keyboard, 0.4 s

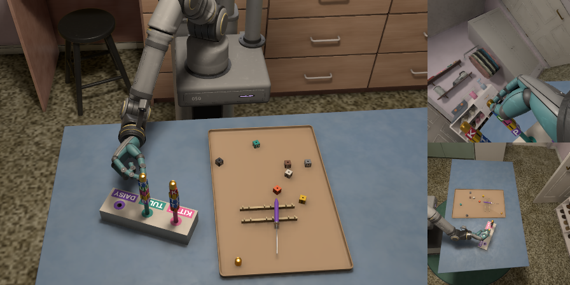R -161 840 725, 62 3 -78, -78 0 -62, 0, tips 13 32 103, 14 47 105, 5 37 58. Base. Camera 1852, 0 71 70, 100 0 0

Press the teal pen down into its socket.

> d1 e1 thumb -3 -29 16 index -7 30 19 middle 0 0 2
